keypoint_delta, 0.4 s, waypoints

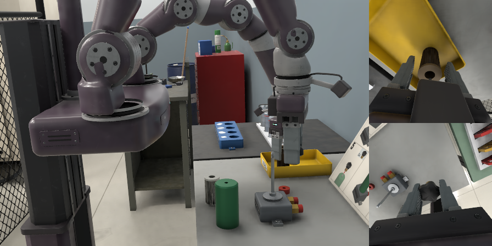R 200 262 746, 1 100 0, -36 1 -93, 37. L 299 432 1240, 0 100 1, -72 0 -69, 64. Base. Camera 496, -1 24 97, 100 6 0

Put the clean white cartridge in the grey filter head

R500500500497500491504500510 L501477499496500497502500503 B501500500
